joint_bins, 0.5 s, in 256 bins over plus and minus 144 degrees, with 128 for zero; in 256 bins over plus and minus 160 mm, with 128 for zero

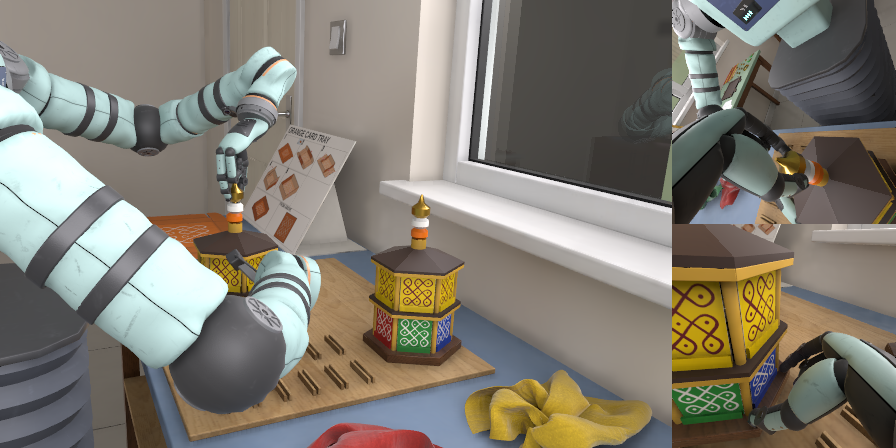R joints 50 33 -62 94 69 -36 53, 447 60 33, -32 59 -74, 87 49 1, 34, tips 16 7 105, 14 70 105, 5 36 61. L joints 65 46 -35 101 154 -126 -21, 415 118 230, 0 0 -100, 69 72 0, 14, tips 13 -21 105, 13 -57 105, 6 -38 53. Torso joints 214. Base. Camera 172 -770 415, 41 88 -25, 91 -42 3

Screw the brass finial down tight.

128 128 128 128 128 128 128 110 128 128 128 128 128 128 128 128 128 123 130 132 134 117 139 137 60 130 135 129 127 121 129 128 128 128 128 128 128 128
